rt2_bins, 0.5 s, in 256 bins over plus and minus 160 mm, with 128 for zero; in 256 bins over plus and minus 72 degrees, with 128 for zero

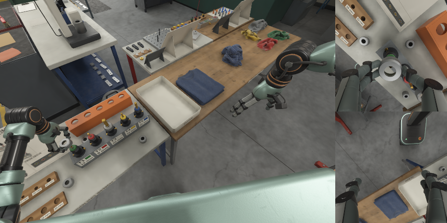R 394 -396 420, 0 0 -100, 0 100 0, 126, tips 0 -75 146, 12 74 147, -12 74 147. L 464 439 229, 0 0 -100, 98 -20 0, 41, tips 0 29 145, 12 -29 146, -12 -29 146. Base. Camera 125 -11 875, 56 -9 -82, -16 -99 0

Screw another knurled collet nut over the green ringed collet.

0 128 128 128 128 128 128 0 128 128 128 128 128 128 128 128 128 128 128 93 128 129 135 203 128 128 128 128 128 128 128 128 128 128 128 128
